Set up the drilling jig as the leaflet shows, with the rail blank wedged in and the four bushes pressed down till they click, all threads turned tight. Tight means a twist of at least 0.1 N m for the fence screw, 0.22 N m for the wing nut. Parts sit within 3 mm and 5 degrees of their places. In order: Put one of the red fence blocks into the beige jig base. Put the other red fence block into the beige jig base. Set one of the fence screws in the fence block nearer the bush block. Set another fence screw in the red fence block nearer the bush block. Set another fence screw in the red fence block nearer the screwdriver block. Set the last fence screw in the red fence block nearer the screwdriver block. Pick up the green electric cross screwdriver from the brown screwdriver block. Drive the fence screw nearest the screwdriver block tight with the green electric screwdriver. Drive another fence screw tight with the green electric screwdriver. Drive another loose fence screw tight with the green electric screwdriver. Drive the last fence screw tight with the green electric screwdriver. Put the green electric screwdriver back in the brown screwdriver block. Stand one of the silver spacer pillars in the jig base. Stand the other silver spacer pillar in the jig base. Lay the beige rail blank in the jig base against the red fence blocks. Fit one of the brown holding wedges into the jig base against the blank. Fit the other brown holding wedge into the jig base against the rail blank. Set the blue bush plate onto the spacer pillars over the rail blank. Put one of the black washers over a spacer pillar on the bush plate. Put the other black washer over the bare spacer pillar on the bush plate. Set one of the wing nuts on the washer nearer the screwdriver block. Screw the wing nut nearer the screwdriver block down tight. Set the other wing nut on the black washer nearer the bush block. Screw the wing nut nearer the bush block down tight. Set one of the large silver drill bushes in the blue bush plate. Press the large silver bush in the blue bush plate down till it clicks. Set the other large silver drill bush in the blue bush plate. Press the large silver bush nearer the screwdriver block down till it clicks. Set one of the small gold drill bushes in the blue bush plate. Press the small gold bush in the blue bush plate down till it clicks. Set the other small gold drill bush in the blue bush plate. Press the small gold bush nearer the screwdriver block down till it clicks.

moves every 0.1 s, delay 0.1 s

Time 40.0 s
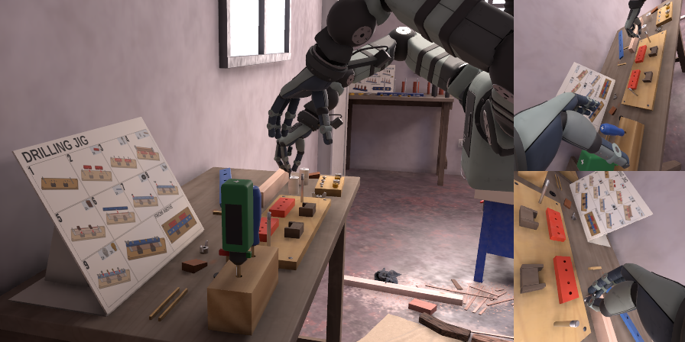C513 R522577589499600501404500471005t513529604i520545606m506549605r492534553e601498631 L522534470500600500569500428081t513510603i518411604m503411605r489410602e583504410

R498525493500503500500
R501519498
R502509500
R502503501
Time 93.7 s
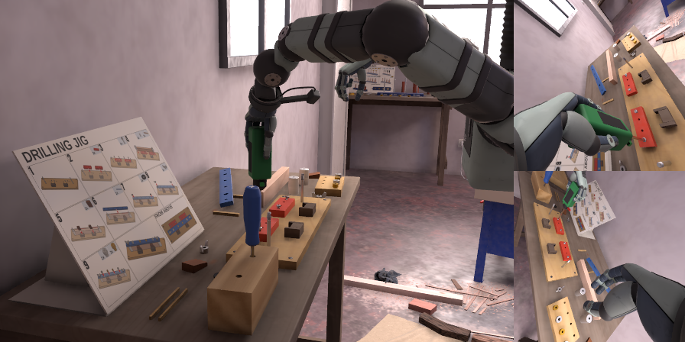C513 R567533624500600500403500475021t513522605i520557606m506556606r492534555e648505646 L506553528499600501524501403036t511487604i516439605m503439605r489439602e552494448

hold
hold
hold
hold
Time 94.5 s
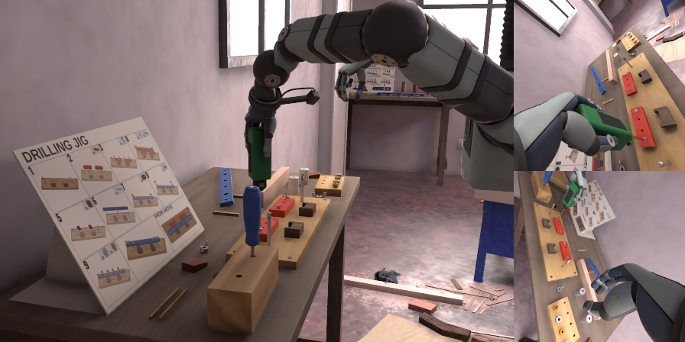C513 R567533624500600500403500475021t513522605i520557606m506556606r492534555e648505646 L506553528499600501524501403036t511487604i516439605m503439605r489439602e552495448

hold
L500508497
hold
L500508497t503461486
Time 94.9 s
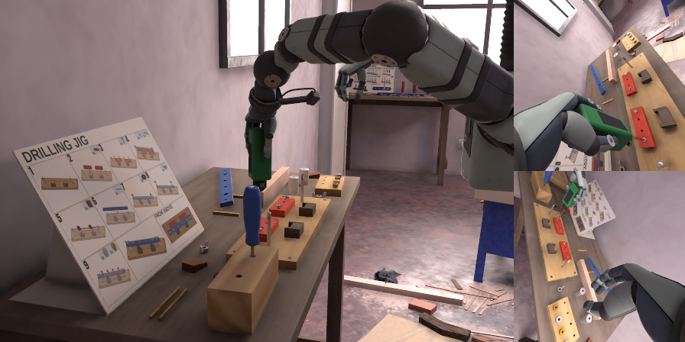C513 R567533624500600500403500475021t513522605i520557606m506556606r492534555e648505646 L506553529499600501524501403036t511487604i516439605m503439605r489439602e551495448

L501509497
hold
hold
L500508497
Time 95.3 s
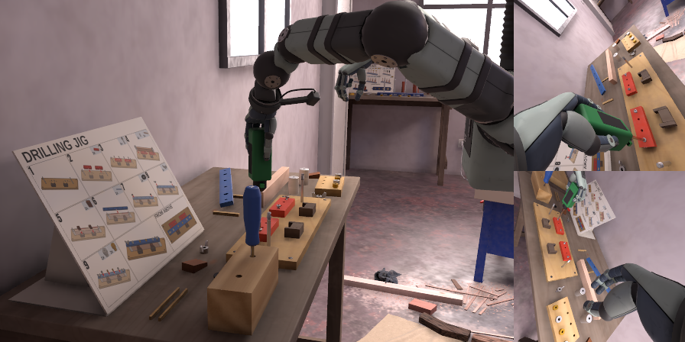C513 R567533624500600500403500475021t513522605i520557606m506556606r492534555e648505646 L506554528499600501524501403036t512487604i516439605m503439605r489439602e551495448

L500508497
hold
hold
L501509497
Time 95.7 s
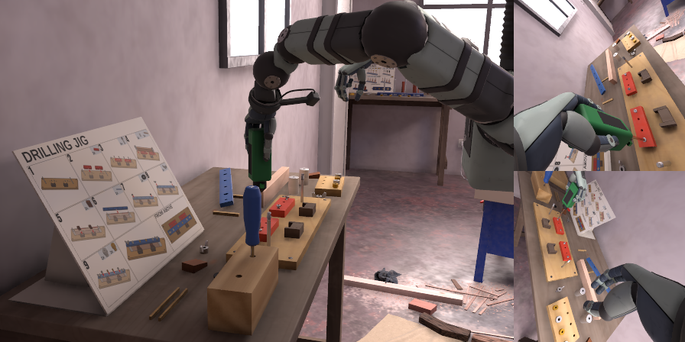C513 R567533624500600500403500475021t513522605i520557606m506556606r492534555e648505646 L506554528499600501524501403036t512487604i516439605m503439605r489439602e551495448

hold
hold
hold
hold
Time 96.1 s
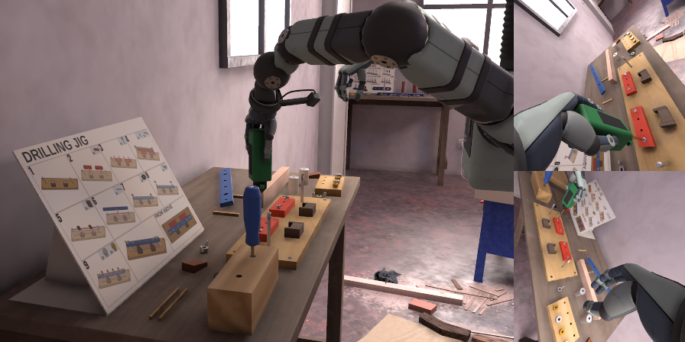C513 R567533624500600500403500475021t513522605i520557606m506556606r492534555e648505646 L506554528499600501524501403036t512487604i516439605m503439605r489439602e551495448

hold
L501508498t497460485i501525491m502510497
Lt491462486i502526491m502508498r500504499
Lt487462485i503528490
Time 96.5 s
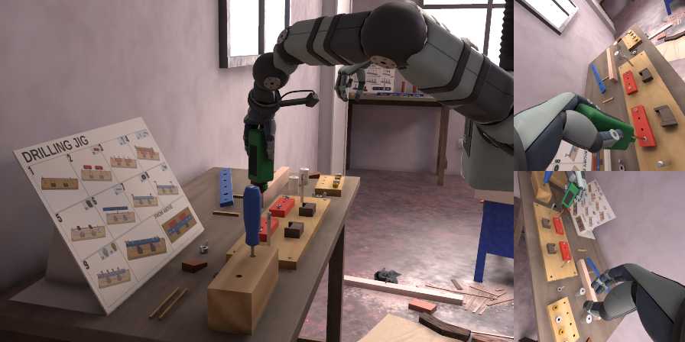C513 R567533624500600500403500475021t513522605i520557606m506556606r492534555e648505646 L506554528499600501525501403033t523486604i514438605m502442604r489444601e551495448

Lt485463486
Lt484463485r500502500
L503508498
L502508498499502499500t483463485i505529490r501503500
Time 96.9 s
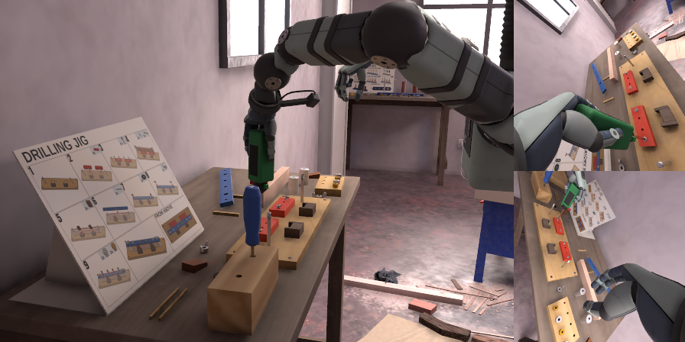C513 R567533624500600500403500475021t513522605i520557606m506556606r492534555e648505646 L506554528498600501526501403033t524485604i512438605m502441605r489446601e551495448

L502505498499497499500
L502503499499492499500i504527491m502509497
L503501500500492499500i500525492m501508497r500504499
L503498500500494499500
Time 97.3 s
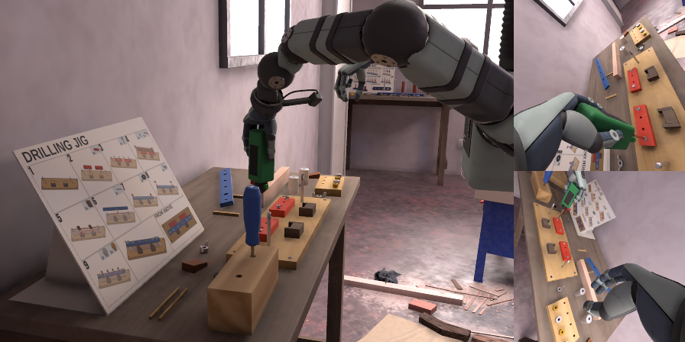C513 R566534624500600500403500475021t513522605i520557606m506556606r492534555e648505646 L506554528498600500536501407034t522487604i519438606m504441605r490445602e552494448

L502495499499497499500
L502491499
L501488500
L502485500
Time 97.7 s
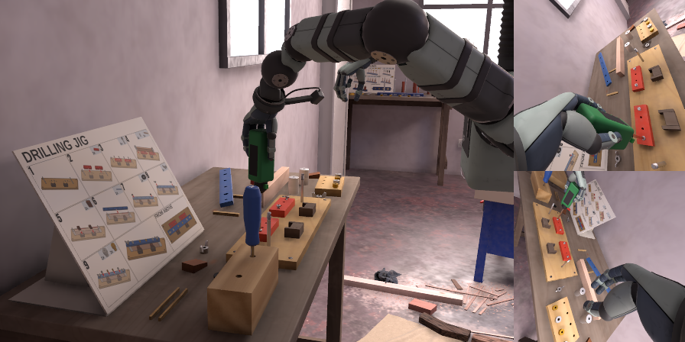C513 R566534625500600500403500475021t513522605i520557606m506556606r492534555e648505646 L506554528500600499542499409035t519487604i518437606m504440605r489444602e553493448

L502484500t499461485i498525492m500511496
hold
L503485500
L504497497499501499500
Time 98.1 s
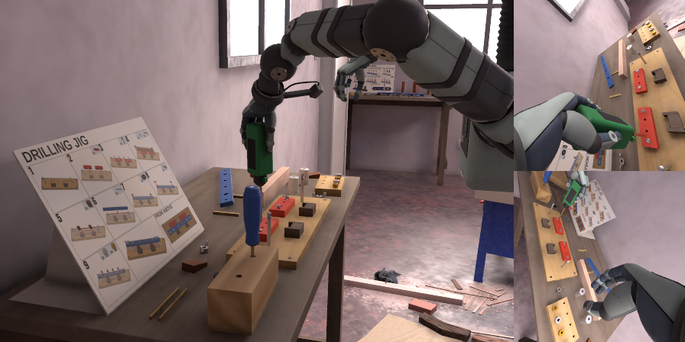C513 R566533624500600500403500475021t513522605i520557606m506556606r492534555e649505646 L505549529498600501541501409035t519486604i515438606m503440605r489443603e553492448

L501503499
L500498505499503499500
R499500499 L503491512499505499500
L509489522500507499500
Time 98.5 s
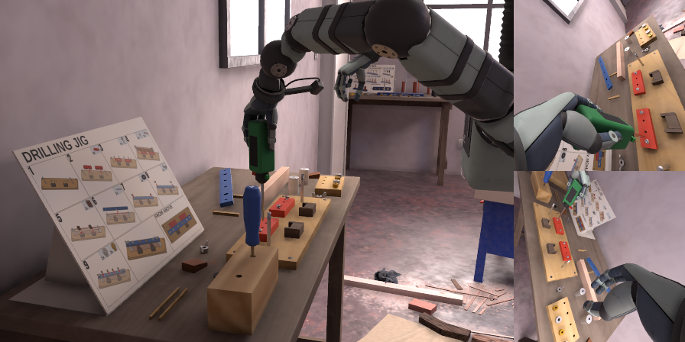C513 R566534624500600500403500475021t513522605i520557606m506556606r492534555e648505646 L506549530500600500538500407035t520486604i515438606m503440605r489444602e553491449

L512492530500508499500
L511498531499508499500
L509503527499507499500
L506508517500505500500
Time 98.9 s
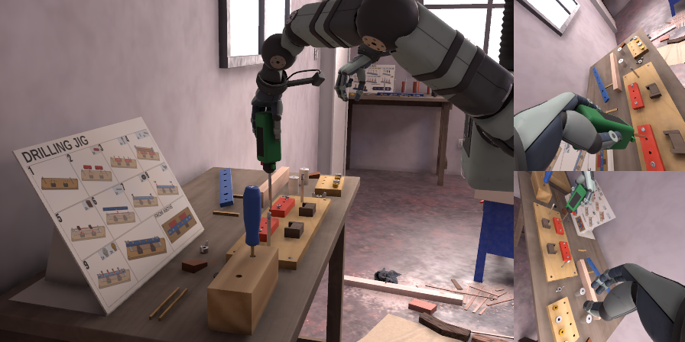C513 R567533624500600500403500475021t513522605i520557606m506556606r492534555e648505646 L510547543501600498527498404035t520486604i515438606m503440605r489444602e552489459

L504509507501503500500
L502505500t497461485i502525492
hold
hold
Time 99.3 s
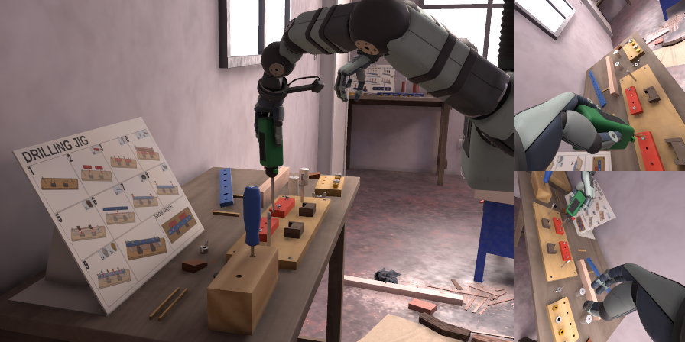C513 R566534624500600500403500475021t513522605i520557606m506556606r492534555e648505646 L512550546502600499523498403035t520486604i515438606m503440605r489443602e550490462

hold
hold
L501499499
hold
hold
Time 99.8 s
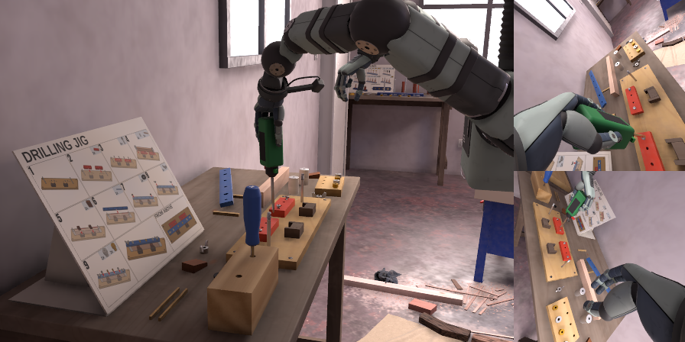C513 R566533624500600500403500475021t513522605i520557606m506556606r492534555e648505646 L511550546502600499523499403035t519486604i517438606m503440605r489443602e550490462

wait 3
L501498498
hold
hold
L501498498
hold
hold
L500499501499500502500
L499499502499500504500
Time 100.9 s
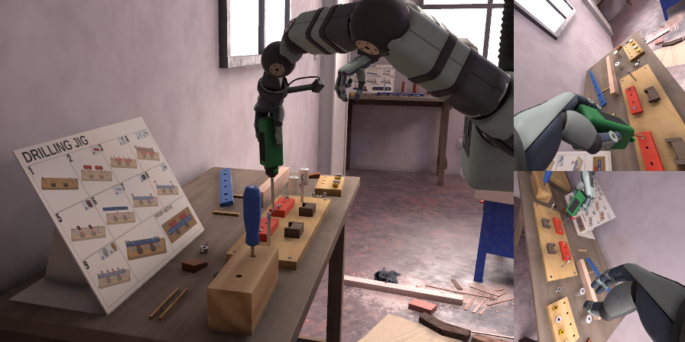C513 R566533624500600500403500475021t513522605i520557606m506556606r492534555e648505646 L511550546501600499523499403035t519486604i517438606m503440605r489443602e550490462

L500499502499500504500
hold
hold
hold
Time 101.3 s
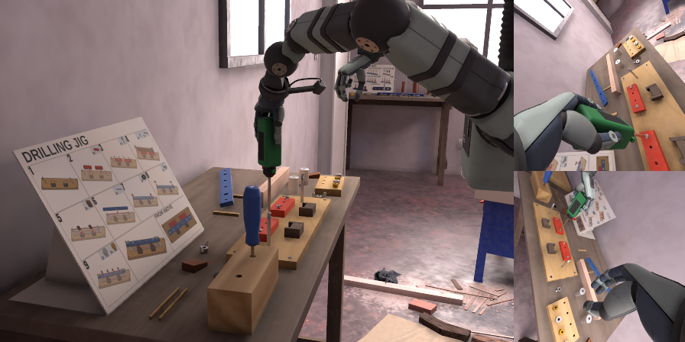C513 R566534624500600500403500475021t513522605i520557606m506556606r492534555e648505646 L511550547497600498523498403035t519486604i517438606m503440605r489443602e550490464

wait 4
L501499499
L501501499
L501504499
L501505499
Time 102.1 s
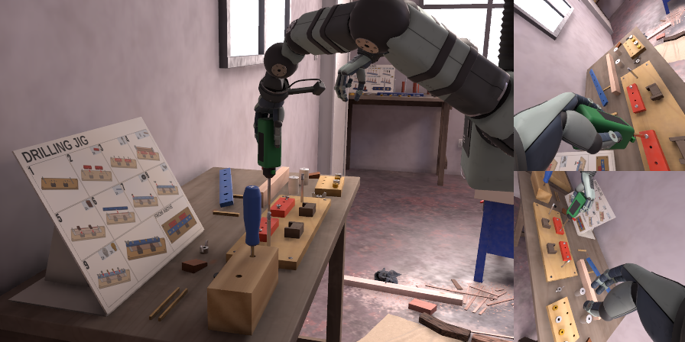C513 R566533624500600500403500475021t513522605i520557606m506556606r492534555e648505646 L511551547497600498523498403035t519486604i517438606m503440605r489443602e550490464

L501505498
L501505498
L501506498
L501508498
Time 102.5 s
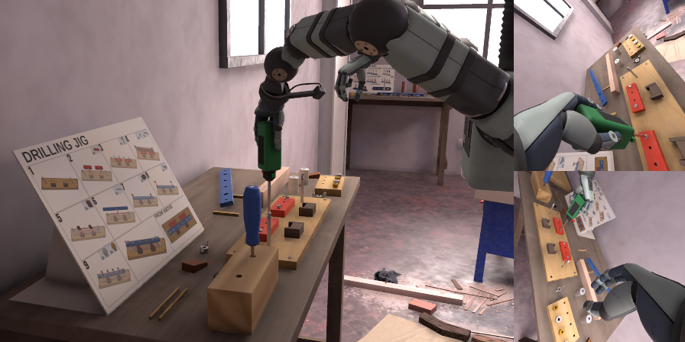C513 R567533624500600500403500475021t513522605i520557606m506556606r492534555e648505646 L511553548497600498523499403035t519486604i517438606m503440605r489443602e549491463

hold
L500508497
L500509497500500499500
L500509497
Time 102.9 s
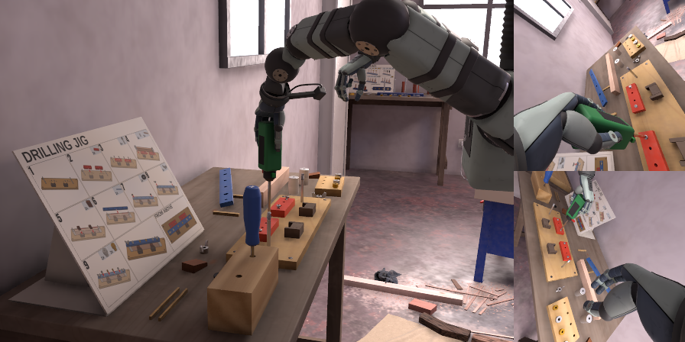C513 R567533624500600500403500475021t513522605i520557606m506556606r492534555e648505646 L511553548497600498523499403035t519487604i517438606m503440605r489443602e549491464

hold
hold
hold
L500509497
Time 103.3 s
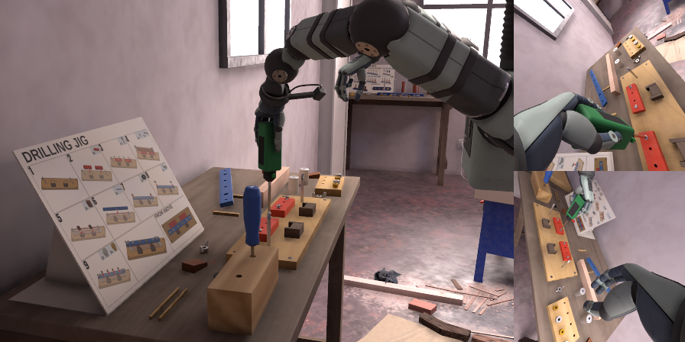C513 R567533624500600500403500475021t513522605i520557606m506556606r492534555e648505646 L511553548497600499523500403035t519487604i517438606m503440605r489443602e549491463

hold
hold
hold
hold
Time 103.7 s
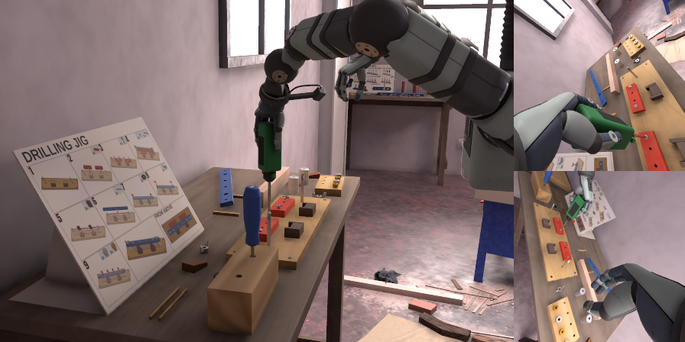C513 R567533624500600500403500475021t513522605i520557606m506556606r492534555e648505646 L511553548497600499523500403035t519487604i517438606m503440605r489443602e549491463

hold
L501509497
hold
hold
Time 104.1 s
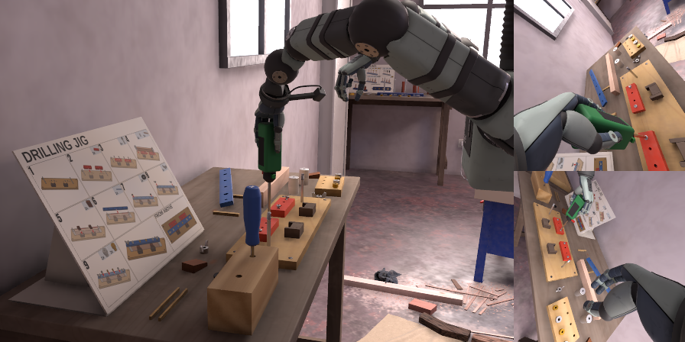C513 R567533624500600500403500475021t513522605i520557606m506556606r492534555e648505646 L511554548497600499523500403035t519487604i517438606m503440605r489443602e549491463

hold
hold
L500509497t496461485m501510497
hold
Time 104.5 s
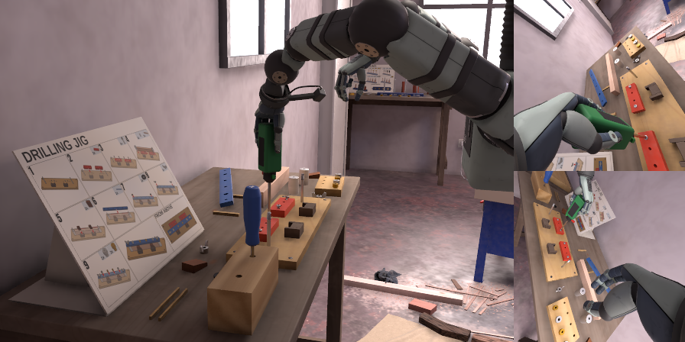C513 R567533624500600500403500475021t513522605i520557606m506556606r492534555e648505646 L511554548497600499523500403035t519487604i517438606m503440605r489443602e549491463

hold
hold
hold
L500509497
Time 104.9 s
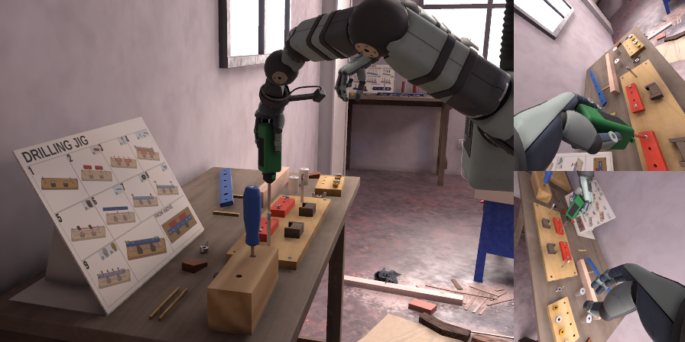C513 R567533624500600500403500475021t513522605i520557606m506556606r492534555e648505646 L511554548497600499523500403035t519487604i517438606m504440605r489443602e549492463

hold
hold
hold
hold
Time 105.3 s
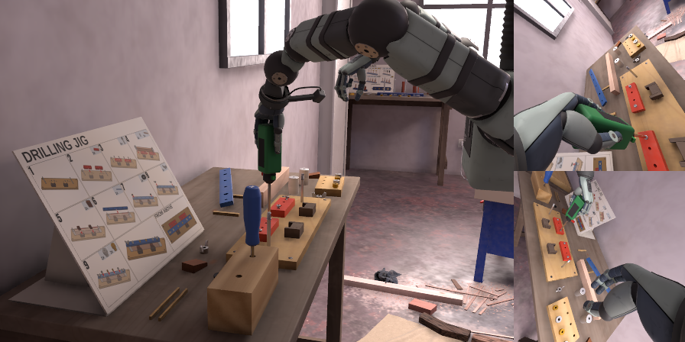C513 R567533624500600500403500475021t513522605i520557606m506556606r492534555e648505646 L511554548497600499524500403034t521486604i516438606m504441605r489445602e549492463

L502508498
Lt488463486i502527491r500499500
hold
Lt485463486
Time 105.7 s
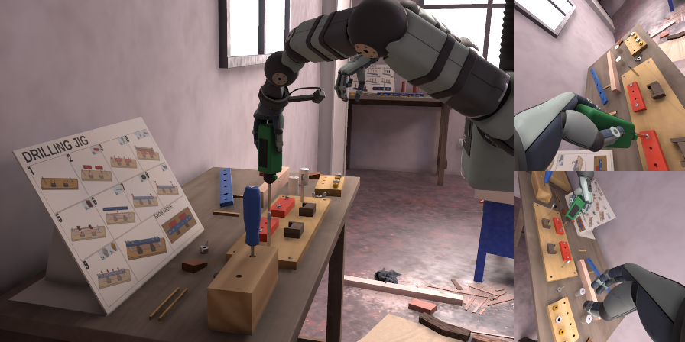C513 R567533624500600500403500475021t513522605i520557606m506556606r492534555e648505646 L510554548496600499525500403032t527484603i515437605m503442605r490447601e549492463

L503506498499500499500r500503499
L503504498499495499500
L502501498499492499500t484463485
L502499498499491499500
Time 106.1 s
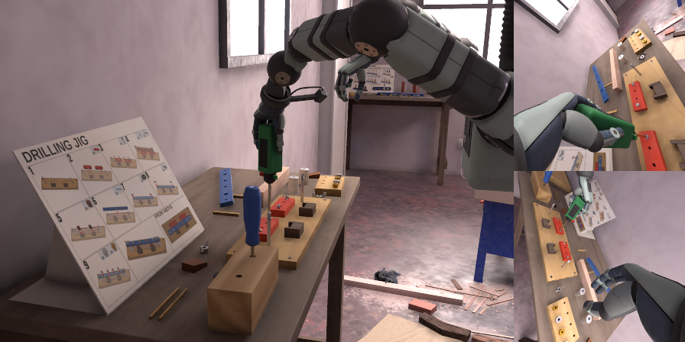C513 R566533624500600500403500475021t513522605i520557606m506556606r492534555e648505646 L510554548497600498532499405033t525485604i516437606m503442605r489447601e549491463

L501496499500494499500
L501493499500498500500t487462485i501526491
L501489499
L501485499
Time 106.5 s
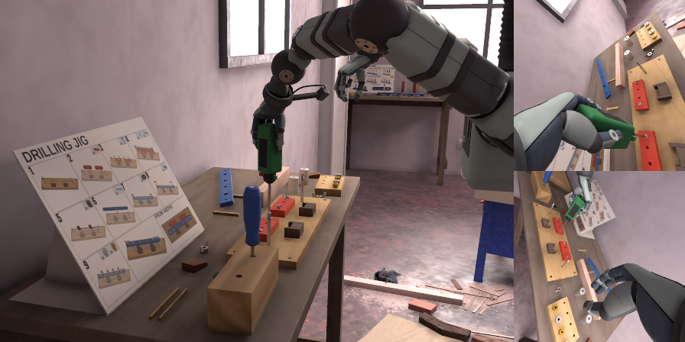C513 R566534625500600500403500475021t513522605i520557606m506556606r492534555e648505646 L511554548498600497540498408034t521486604i517437606m504441605r489445602e550490464

L502484499t496462486i500525492m500510496
hold
hold
hold
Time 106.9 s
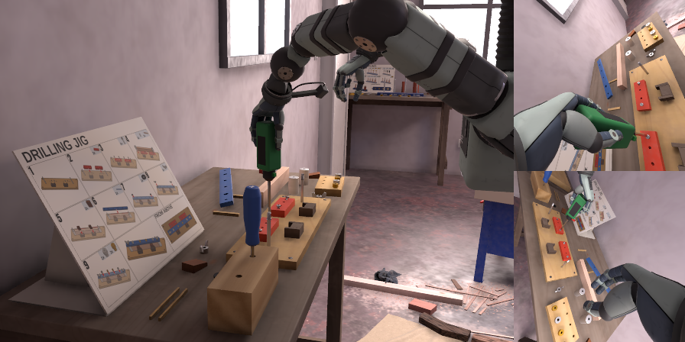C513 R566533624500600500403500475021t513522605i520557606m506556606r492534555e649505646 L510550548497600499540500408034t522486604i516437606m503440605r489445602e551489463

hold
hold
hold
L500501498
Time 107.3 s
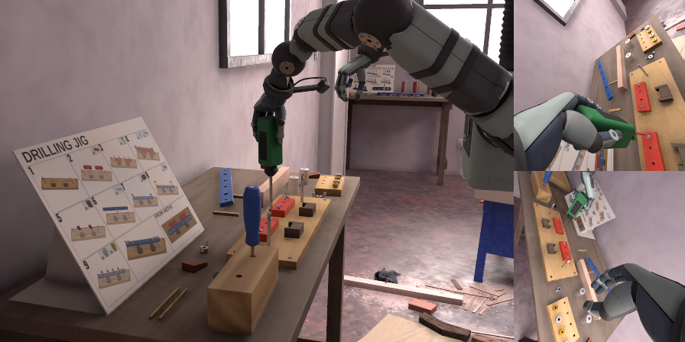C513 R566534624500600500403500475021t513522605i520557606m506556606r492534555e648505646 L510550548497600498539499408034t522486604i516437606m503440605r489445602e551488464

L501502498
L500502498
hold
hold
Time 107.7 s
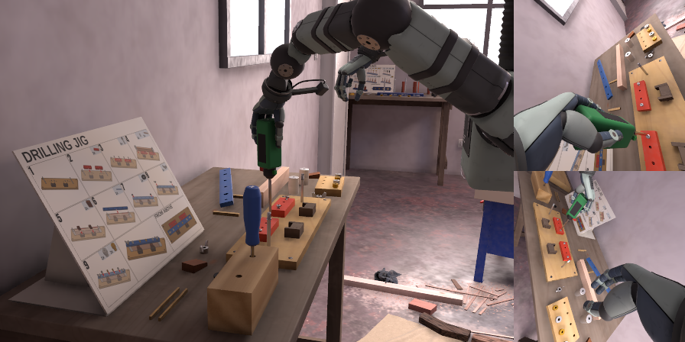C513 R567533624500600500403500475021t513522605i520557606m506556606r492534555e648505646 L510551548497600497539499408034t522486604i516437606m503440605r489445602e551489464

hold
hold
L504492506500502500500
L507486514500504500500
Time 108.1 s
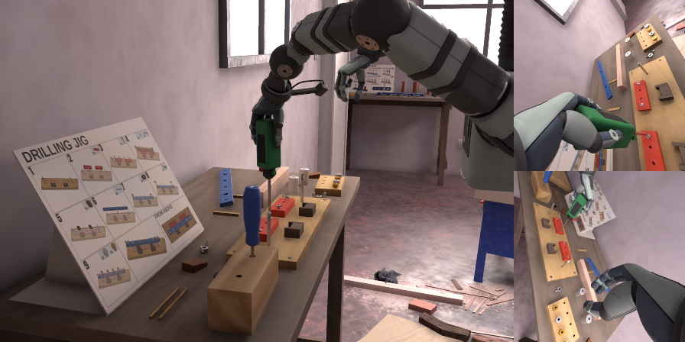C513 R566533624500600500403500475021t513522605i520557606m506556606r492534555e648505646 L510551548497600497539499408034t522486604i516437606m503441605r489445602e551489464

L510485526500506501500
L512489535499507502500
L513495537499508502500
L512501532500507501500
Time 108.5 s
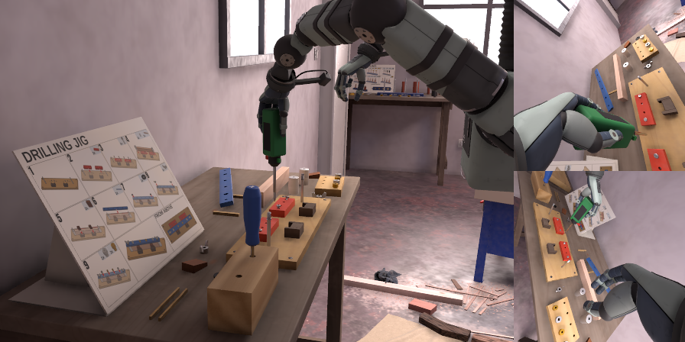C513 R566533624500600500403500475021t513522605i520557606m506556606r492534555e648505646 L514547560496600497530498405034t522486604i516437606m503440605r489444602e552486473

L508506520500505501500
L504508509500503501500
L502505501
hold
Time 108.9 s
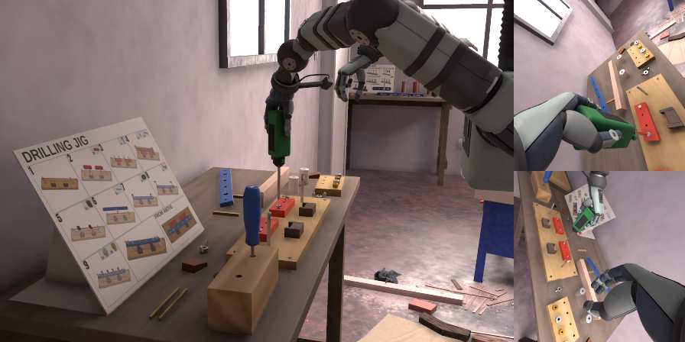C513 R566534624500600500403500475021t513522605i520557606m506556606r492534555e648505646 L517550569494600497523498403034t522486604i516437606m503440605r489444602e552487482

hold
hold
hold
hold
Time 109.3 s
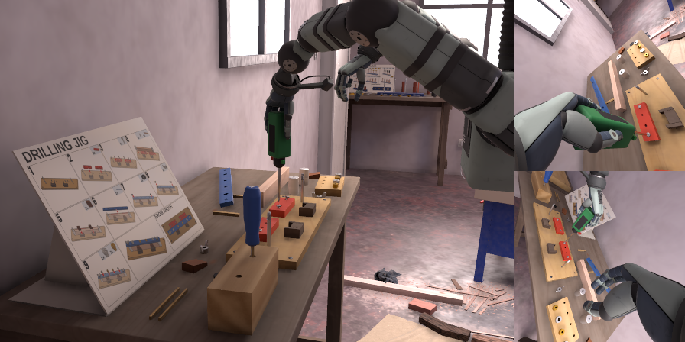C513 R566533624500600500403500475021t513522605i520557606m506556606r492534555e648505646 L517550569494600497524498403034t522486604i516437606m503440605r489444602e551488482

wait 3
L502497499
L503495499t497462485
L503494499
Le498503501
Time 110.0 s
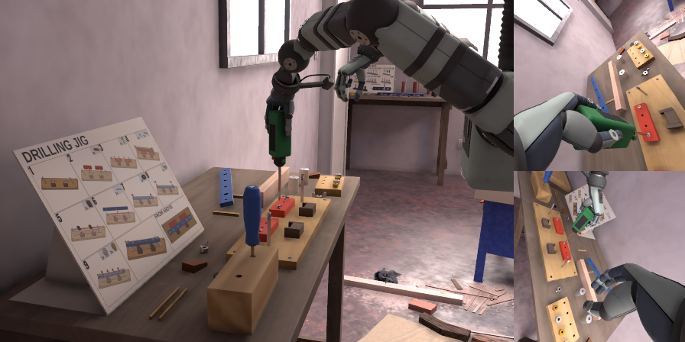C513 R566533624500600500403500475021t513522605i520557606m506556606r492534555e648505646 L517549569494600497524498403034t522486604i516437606m503440605r489445602e552487482

hold
hold
hold
L500502498
